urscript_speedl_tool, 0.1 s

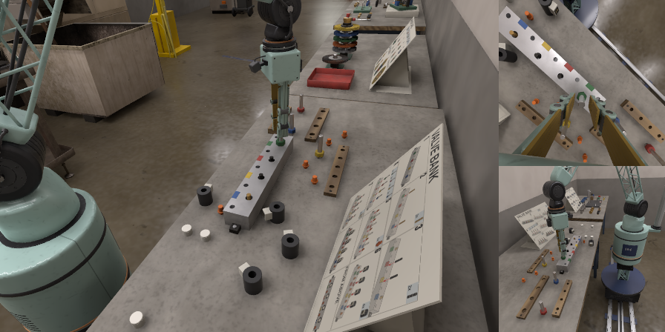R 64 462 839, 0 100 0, -22 0 98, 38. Base. Camera 582, -4 59 81, 100 7 0

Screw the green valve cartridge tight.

speedl(in_tool([0.000, 0.000, 0.000, 0.00, 0.00, 0.00]), a=5)
rq_move(255)
set_base([0.000, 0.000, 0.00])
